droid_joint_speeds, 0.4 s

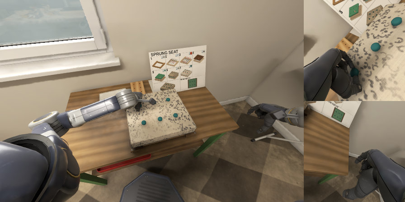R joints 90 73 -77 107 72 -70 9, 447 -392 165, 0 0 -100, 100 7 0, 54, tips 15 0 124, 15 94 125, 6 44 75, -10 41 66, -21 39 59. L joints 52 61 -92 112 26 -81 64, 492 166 81, 5 1 -100, -99 -10 -5, 11, tips 17 -28 106, 17 -65 108, 7 -44 64, -9 -41 58, -22 -40 53. Torso joints 513. Base. Head 11 50. Camera 108 14 610, 63 13 -77, 19 -98 0

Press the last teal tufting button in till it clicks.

[0.00, 0.00, 0.00, 0.00, 0.00, 0.00, 0.00, 0.43, 0.000, 0.000, 0.000, 0.000, 0.000, 0.000, 0.000, 0.000, 0.000, 0.000, 0.000, 0.000, 0.000, 0.000, 0.000, -0.02, 0.03, 0.01, 0.01, 0.02, -0.02, 0.02, 0.71, -0.003, 0.024, 0.002, -0.002, -0.026, -0.003, 0.000, 0.000, 0.016, 0.000, 0.005, 0.012, 0.002, 0.002, 0.010, 0.002, 0.000, 0.000, 0.000, 0.00, 0.00]
